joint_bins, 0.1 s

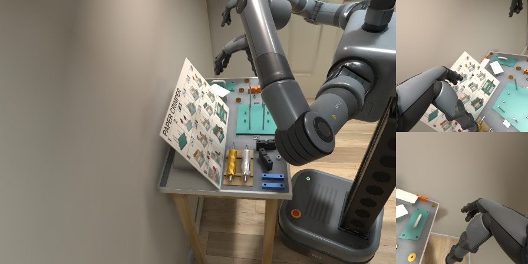R joints 51 54 -23 120 54 -103 52, 576 -188 1064, 0 0 -100, 100 0 0, 93, tips 17 -13 122, 29 106 124, 6 87 123, -17 93 122. L joints 24 100 18 129 -82 90 -132, 384 211 1114, 0 0 -100, -100 0 0, 96, tips 17 13 122, 29 -106 123, 6 -107 125, -18 -107 121. Torso joints 567. Base. Camera 57 921 1609, 44 -58 -69, -86 -49 -14

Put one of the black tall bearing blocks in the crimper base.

128 128 128 128 128 128 128 188 128 128 128 128 128 128 128 125 121 128 127 113 128 128 128 128 128 128 128 255 128 128 128 128 128 128 128 128 128 128 128 128 128 128 128 128
